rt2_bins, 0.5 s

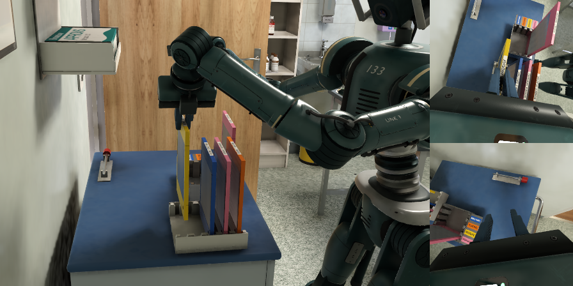R 556 -311 1133, 56 32 -76, 49 -87 -1, 40. L 583 131 1205, 2 -53 -85, -100 -2 0, 8. Base. Camera 676 1072 1510, -16 -92 -35, -99 16 3

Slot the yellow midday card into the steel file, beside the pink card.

0 128 128 128 128 128 128 163 113 45 133 128 128 126 242 128 128 128
